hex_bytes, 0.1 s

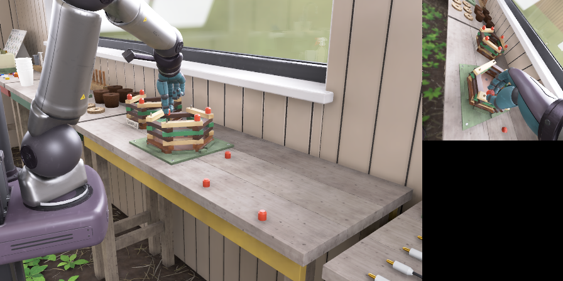R -132 280 1111, -1 100 4, -5 -4 100, 9, tips 15 38 124, 22 64 125, 3 61 125, -10 40 66, -22 39 60. Base. Camera 422, 0 32 95, 100 1 0

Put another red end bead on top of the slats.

7FC7F57FA800800800FFF800800800800800800800800800800800800800800800800800800
